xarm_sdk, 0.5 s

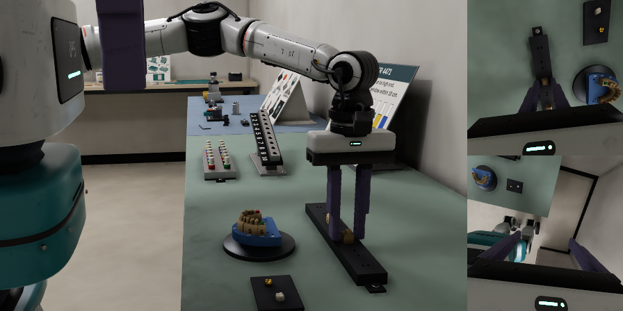R 231 -286 323, 0 0 -100, 0 -100 0, 128. L 550 25 35, 0 0 -100, -100 8 0, 30. Base. Camera 246 -646 336, 17 96 -23, 98 -18 -2
right.set_servo_cartesian([231.2, -286.0, 322.6, -179.9, 0.0, -0.1])
right.set_gripper_position(850)
left.set_servo_cartesian([550.0, 24.9, 35.3, -179.9, -0.1, -94.9])
left.set_gripper_position(201)
base.move(0.0, 0.0, 0.0)

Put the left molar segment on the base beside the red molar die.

right.set_servo_cartesian([231.1, -285.9, 322.7, -179.9, 0.0, -0.1])
left.set_servo_cartesian([550.0, 24.8, 33.6, -179.9, -0.2, -94.9])
left.set_gripper_position(55)
